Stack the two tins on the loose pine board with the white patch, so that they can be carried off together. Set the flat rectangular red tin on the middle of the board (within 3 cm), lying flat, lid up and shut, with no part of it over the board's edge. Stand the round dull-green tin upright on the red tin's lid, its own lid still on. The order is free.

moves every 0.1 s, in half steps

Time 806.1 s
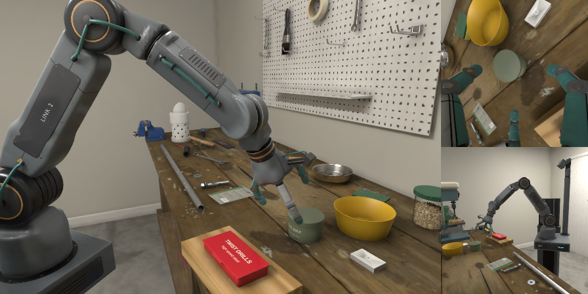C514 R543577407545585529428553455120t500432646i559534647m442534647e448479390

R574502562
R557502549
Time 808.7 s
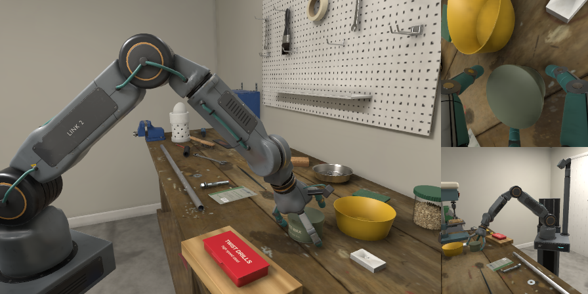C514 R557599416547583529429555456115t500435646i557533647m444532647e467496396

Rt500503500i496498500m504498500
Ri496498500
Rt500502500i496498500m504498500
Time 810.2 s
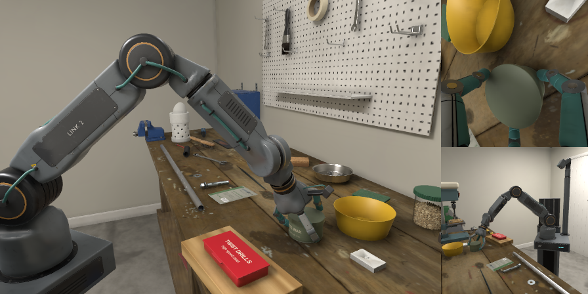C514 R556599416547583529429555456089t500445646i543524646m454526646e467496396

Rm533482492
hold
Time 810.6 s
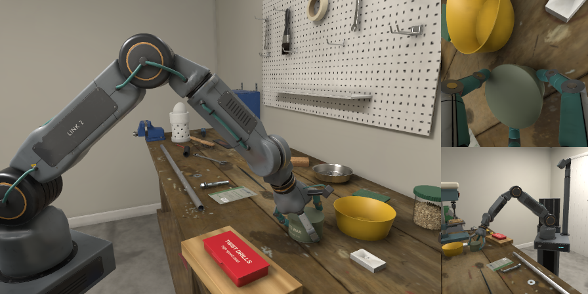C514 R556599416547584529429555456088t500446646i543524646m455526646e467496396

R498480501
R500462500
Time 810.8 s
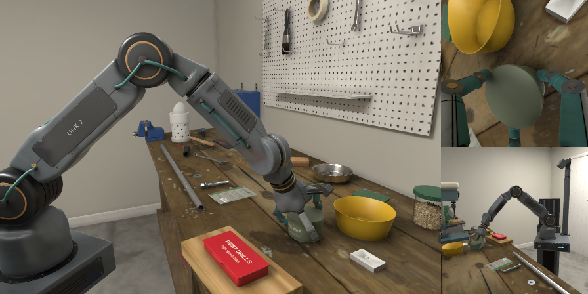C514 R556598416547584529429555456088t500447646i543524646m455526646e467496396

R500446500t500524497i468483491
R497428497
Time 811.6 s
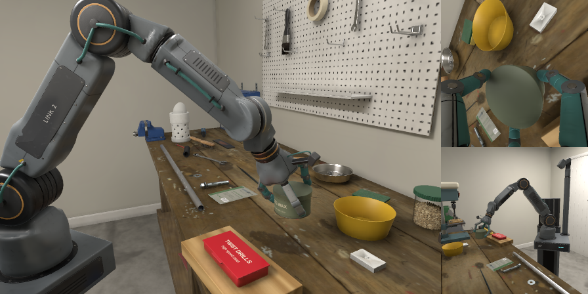C514 R543576406548583529429556458088t500447646i543525646m454526646e450480391

R395492417500506500500m534481491
R392496416498506501500
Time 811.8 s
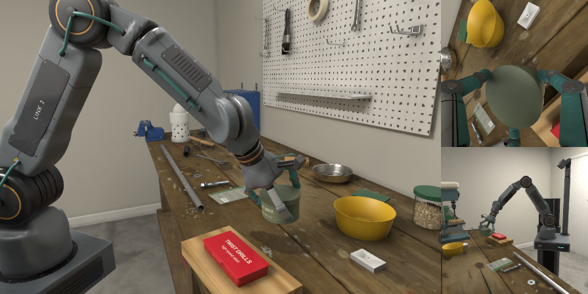C514 R534576399549583528428556459088t500447646i543525646m454526646e444476388

R393500418499508503500
R396500421499508503500i468483491
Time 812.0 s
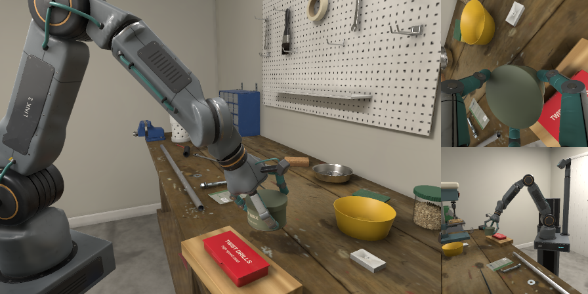C514 R525576392549583527427556461088t500447646i543525646m454527646e437473386

R404502425501510502500
R416506433500510500500
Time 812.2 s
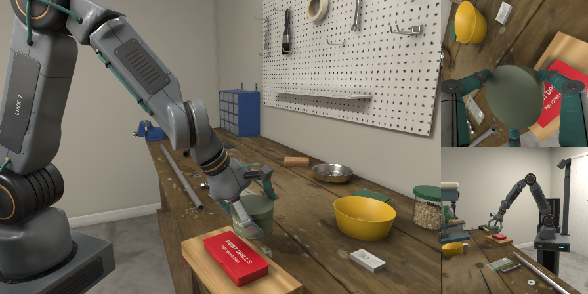C514 R516576385550583525426556463088t500447646i543525646m454527646e431470384

R429510445500508500500m534482491
R448516462498506501500
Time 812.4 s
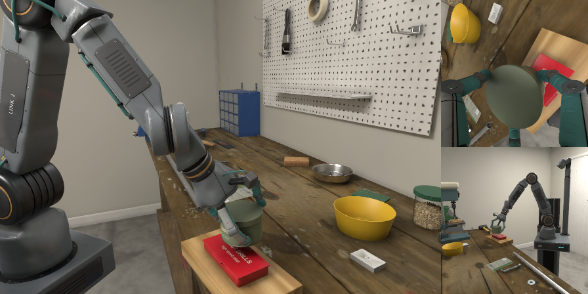C514 R510577380551583524425556465088t500447646i543525646m455527646e428469382

R466516476499504503500
R483514487
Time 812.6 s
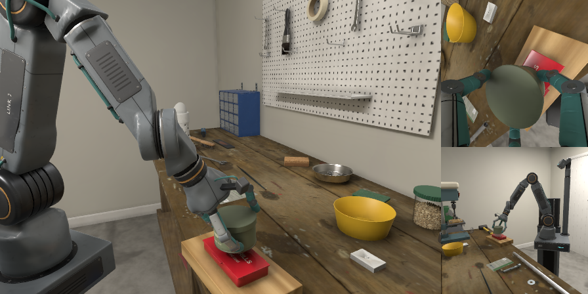C514 R508579379551583523425556465088t500447646i543525646m455527646e426469381

Ri467484491
hold
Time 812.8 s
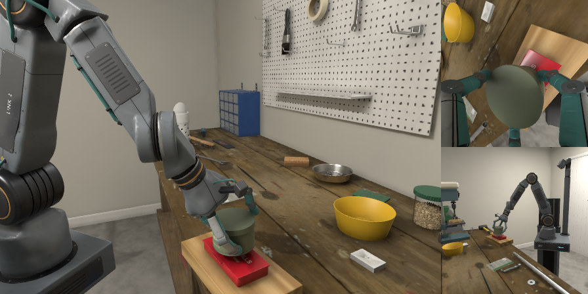C514 R507580378550583523424555466088t500447646i543525646m455527646e426469381

hold
hold
hold
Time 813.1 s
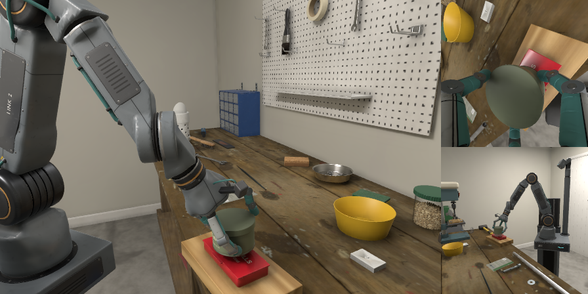C514 R507580378550583523424555465088t500448646i543526646m455527646e427469381

R501506504
R501514504
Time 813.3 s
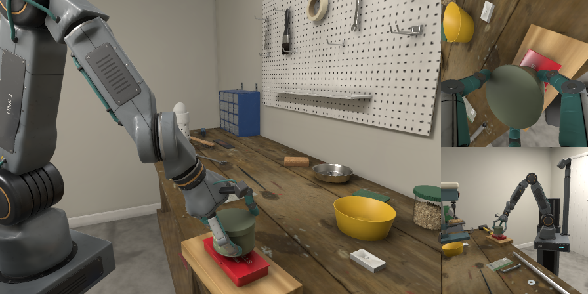C514 R507580378550583523424555465088t500448646i543526646m455527646e427469381

R501520504
R501518502
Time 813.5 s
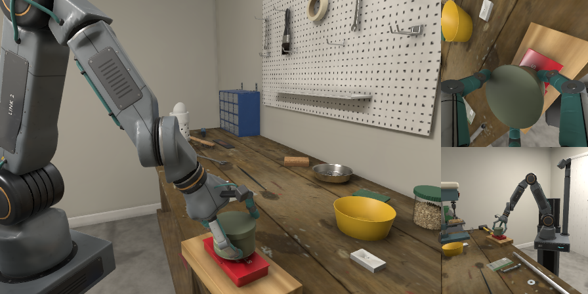C514 R508582378550583523424555466088t500448646i543526646m455527646e428469381

R501514502
R501510502t500517498i475487494m526486495
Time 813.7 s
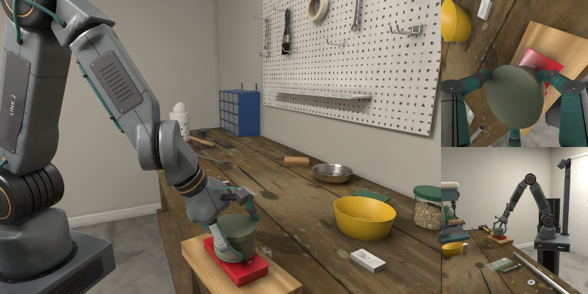C514 R508584378550583523424555465088t500448646i543526646m455527646e430470380

R498506501t500506500i491496500m509495500
R498504501t500499500i501501500m499500500
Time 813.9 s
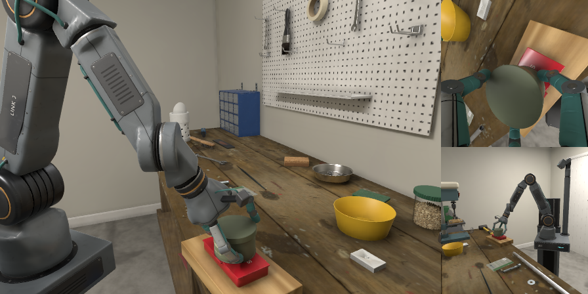C514 R508584378550583523424555465090t500446646i544526647m454527647e430470380

Rt500497500i503502500m497501500
Rt500496500i504502500m496502500
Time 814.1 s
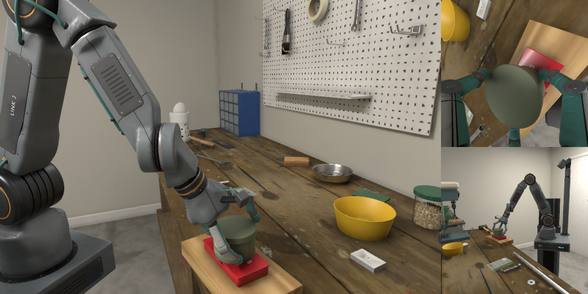C514 R508584378550583523424555465094t500444646i546527646m452528647e430470380

Rt500484500i516509500m486508500
Rt500484500m488507500
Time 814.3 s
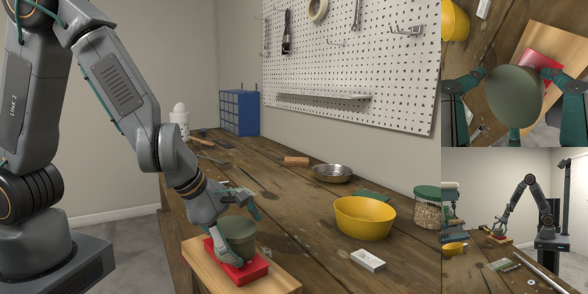C514 R508585378550583523424555465111t500435647i554531647m445532647e430470380

Rt500491500i510506500m492505500
hold
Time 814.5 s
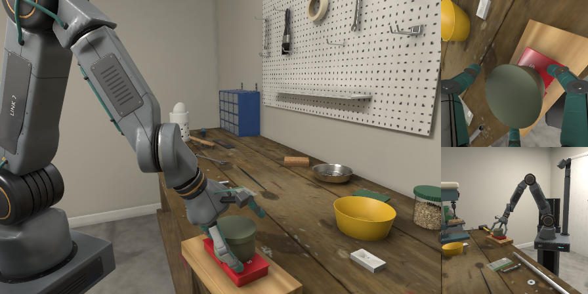C514 R508585378550583523424555465123t500430647i560535647m440535647e431470380

hold
R501498502t500501500
hold
Ri500499500
hold
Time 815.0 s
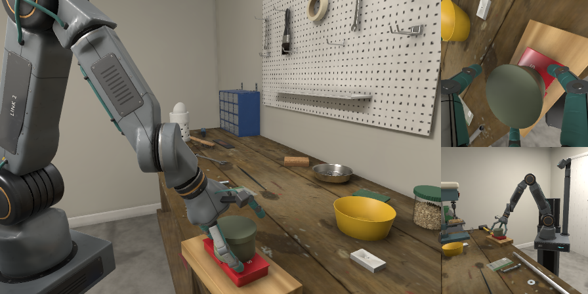C514 R508584379550583523424555465122t500431647i560534647m440535647e430470380

hold
R501494502
R499486503
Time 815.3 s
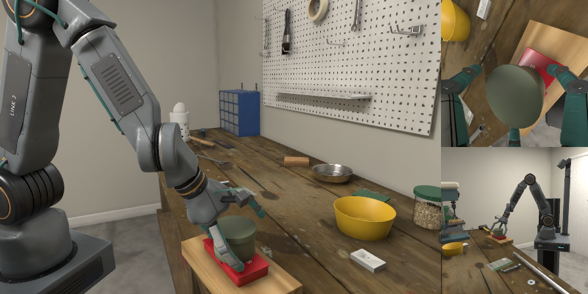C514 R508584379550583523424555466122t500431647i560534647m440535647e430470380

R499474503
R496462501
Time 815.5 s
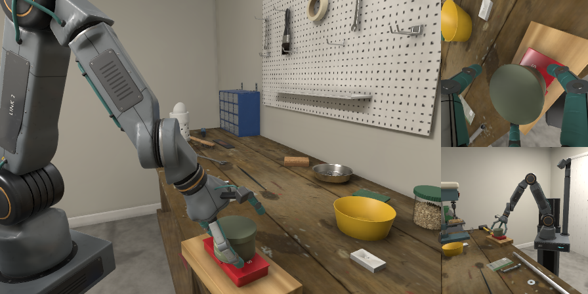C514 R508582379550583523424555466122t500431647i560534647m440535647e429470380

R496450501
R496438501
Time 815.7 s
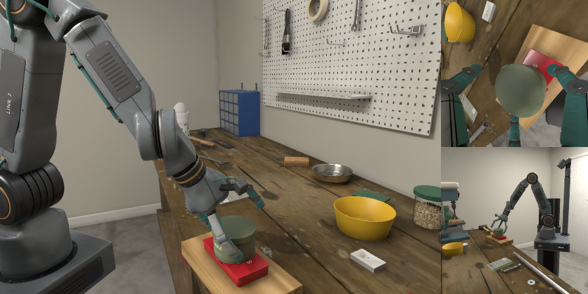C514 R507578379550583523424555465122t500431647i560534647m440535647e426468381

R494426500
R490414502
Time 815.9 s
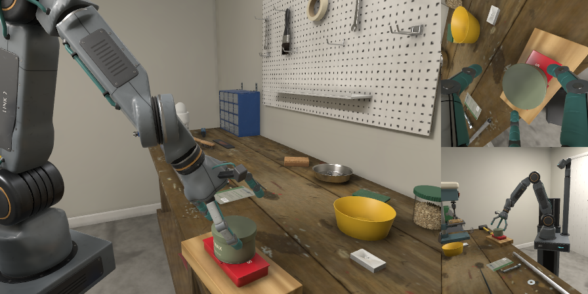C514 R507571379550583523424555465122t500431647i560534647m440535647e422467383

R484406502501500497500
R480400503
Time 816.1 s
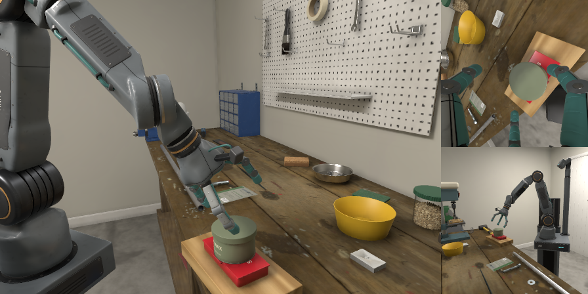C514 R505563379551583523425556466122t500431647i560534647m440535647e416465385

R478408504501500497500
R480418503
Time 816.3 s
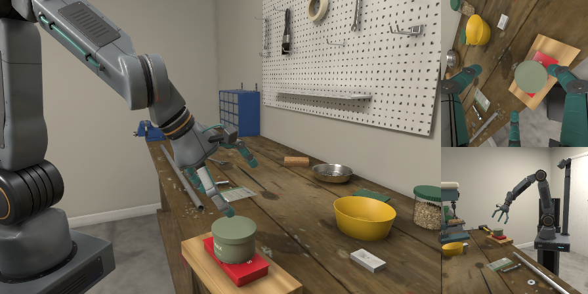C514 R503555379552582523425557466122t500431647i560534647m440535647e409464387

R484436504
R490450502502500499500
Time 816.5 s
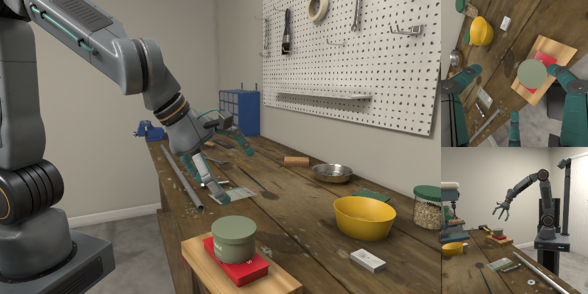C514 R502549379552582524425557466122t500431647i560534647m440535647e405463389

R494470502
hold
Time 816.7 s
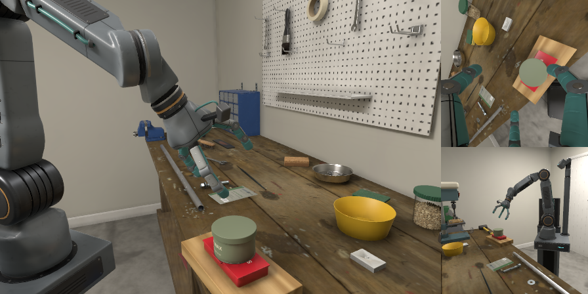C514 R501547379552582524425557466122t500431647i560534647m440535647e403463389

hold
hold
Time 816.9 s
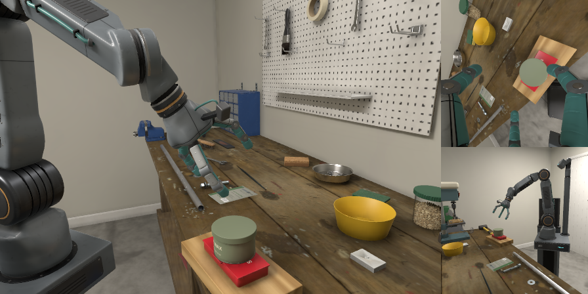C514 R501547379552582524425557466122t500431647i560534647m440535647e402463389

hold
hold
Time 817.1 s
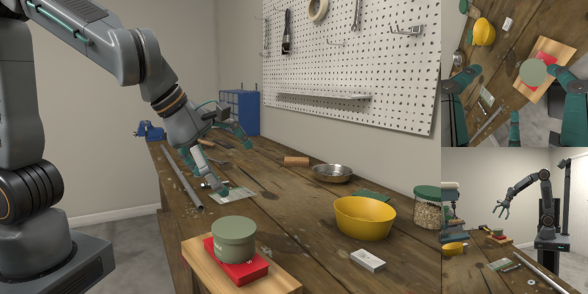C514 R501547379552582524425557466122t500431647i560534647m440535647e402463389

hold
hold
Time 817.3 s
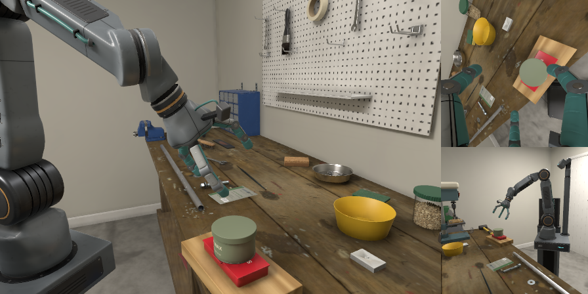C514 R501547379552582524425557466122t500431647i560534647m440535647e402463389

hold
hold
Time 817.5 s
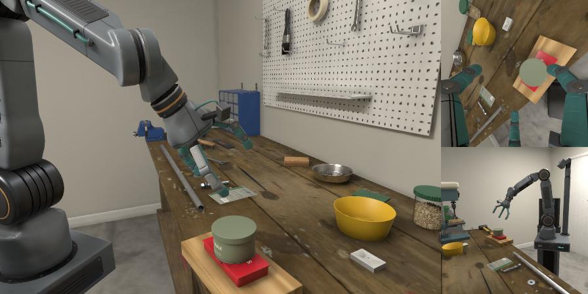C514 R501547379552582524425557466122t500431647i560534647m440535647e402463389

done
